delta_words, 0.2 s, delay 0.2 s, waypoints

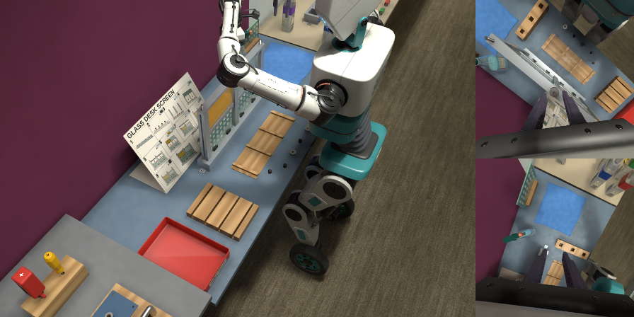R 180 991 1635, 0 100 -1, 97 0 -25, 39. L -24 1008 1318, 0 100 0, 34 0 -94, 39. Base. Camera 2108, -1 77 64, 100 1 0

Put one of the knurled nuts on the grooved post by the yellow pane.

R right 2 up 1 near 1 tipaway 0 L right 2 near 1 tipaway 0 B428500499
